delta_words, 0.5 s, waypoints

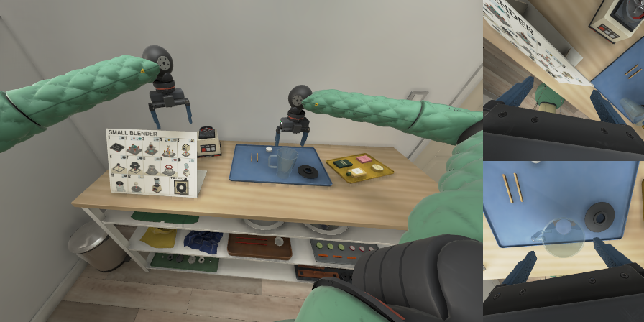R 224 396 639, -1 100 1, 100 0 7, 110. L -266 275 600, 0 100 0, 91 0 42, 110. Base. Camera 596, 0 61 79, 100 0 0

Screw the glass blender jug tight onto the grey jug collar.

R left 1 down 19 away 1 tipaway 0 L left 2 down 1 away 1 tipaway 0 B500500500
